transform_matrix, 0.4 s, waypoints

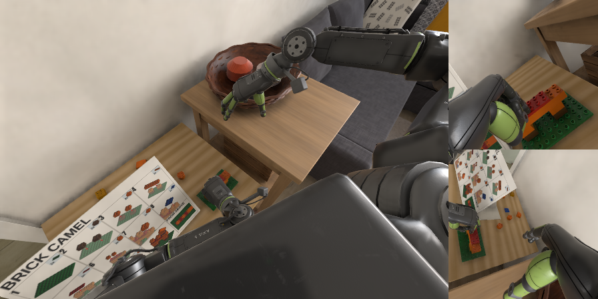R 396 -253 1021, 0 -1 -100, 38 92 -1, 96, tips 15 -11 124, 23 105 125, 6 104 125, -10 41 66, -22 39 59. L 307 -107 781, 35 0 -94, -91 -22 -34, 0, tips 21 -44 81, 17 -48 124, 6 -44 75, -10 -40 66, -22 -38 60. Base. Head -26 58. Camera 79 -31 1425, 48 -23 -85, -44 -90 0
right matrix: -0.924 0.383 -0.001 0.396 0.383 0.924 -0.008 -0.253 -0.002 -0.008 -1.000 1.021; gripper: 0.096; thumb: 0.015 -0.011 0.124; index: 0.023 0.105 0.125; middle: 0.006 0.104 0.125; ring: -0.010 0.041 0.066; little: -0.022 0.039 0.059
left matrix: 0.207 -0.914 0.348 0.307 -0.975 -0.221 0.000 -0.107 0.077 -0.339 -0.938 0.781; gripper: 0.000; thumb: 0.021 -0.044 0.081; index: 0.017 -0.048 0.124; middle: 0.006 -0.044 0.075; ring: -0.010 -0.040 0.066; little: -0.022 -0.038 0.060
base: 0.000 0.000 0.000
head: -0.452 1.009

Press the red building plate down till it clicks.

right matrix: -0.924 0.383 -0.002 0.398 0.383 0.924 -0.008 -0.254 -0.001 -0.008 -1.000 1.020; gripper: 0.079; thumb: 0.015 -0.002 0.124; index: 0.023 0.091 0.125; middle: 0.006 0.094 0.125; little: -0.021 0.039 0.059
left matrix: 0.208 -0.922 0.328 0.308 -0.976 -0.216 0.012 -0.105 0.059 -0.323 -0.945 0.781; thumb: 0.021 -0.044 0.080; index: 0.017 -0.049 0.125; middle: 0.006 -0.044 0.074
